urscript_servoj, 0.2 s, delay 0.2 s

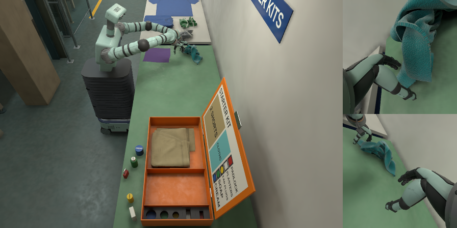R joints 124 39 -102 73 -97 54 -155, 659 1 182, 0 0 -100, 90 43 0, 60, tips 13 3 104, 18 75 105, 4 75 105. L joints 82 53 -68 61 75 -69 74, 729 320 21, 0 0 -100, -94 -35 0, 74, tips 13 4 105, 18 -82 105, 4 -83 106. Torso joints 161. Base. Camera 583 -1696 1238, 1 67 -74, 100 0 0
servoj([2.1670, 0.6751, -1.7834, 1.2776, -1.6976, 0.9483, -2.7138]) # right
rq_move(66) # right
set_thumb([0.013, 0.003, 0.104]) # right
set_index([0.018, 0.075, 0.105]) # right
set_middle([0.004, 0.075, 0.105]) # right
servoj([1.4362, 0.9234, -1.1848, 1.0584, 1.3056, -1.1997, 1.2983]) # left
rq_move(20) # left
set_thumb([0.013, 0.004, 0.105]) # left
set_index([0.018, -0.082, 0.105]) # left
set_middle([0.004, -0.083, 0.106]) # left
set_torso([0.161])
set_base([0.000, 0.000, 0.0000])

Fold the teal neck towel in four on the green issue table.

set_middle([0.004, 0.076, 0.105]) # right
servoj([1.4312, 0.9172, -1.1866, 1.0531, 1.2984, -1.1978, 1.3093]) # left
set_index([0.018, -0.083, 0.105]) # left
set_base([0.000, 0.000, 0.0002])
